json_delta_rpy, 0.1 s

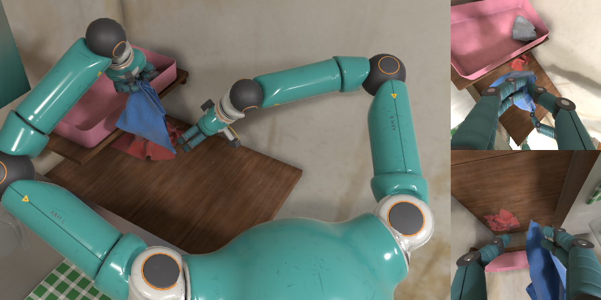R 491 70 1086, 45 42 -79, -62 78 7, 49, tips 0 -34 146, 12 33 147, -12 32 146. L 541 185 1243, 55 -22 -80, 4 -95 29, 0, tips 0 9 146, 12 -6 148, -12 -8 145. Base. Camera -356 243 1848, 70 -22 -68, -28 -96 2

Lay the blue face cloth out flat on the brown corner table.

{"right": {"position": {"x": 0.2, "y": 7.5, "z": -2.6}, "rotation": {"roll": 1.1, "pitch": -2.7, "yaw": 1.3}}, "left": {"position": {"x": 1.2, "y": 1.2, "z": 0.0}}}
